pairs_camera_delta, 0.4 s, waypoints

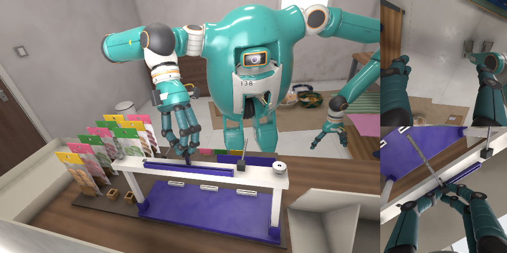R -17 48 421, 21 97 7, 66 -9 -75, 1, tips 0 -11 144, 12 14 147, -12 0 143. L 706 95 980, 17 84 52, -98 14 11, 126, tips 0 75 145, 12 -74 147, -12 -74 147. Base. Camera 1298, -18 -84 -52

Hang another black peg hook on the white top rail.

R: position x=-3 y=+4 z=+5 rotation rx=+0.2 ry=+1.1 rz=-1.0 grip=-1 thumb thumb_x=+0 thumb_y=+9 thumb_z=-4 index index_x=+0 index_y=-16 index_z=-7 middle middle_x=+0 middle_y=+1 middle_z=+0 | L: position x=+0 y=+0 z=+0
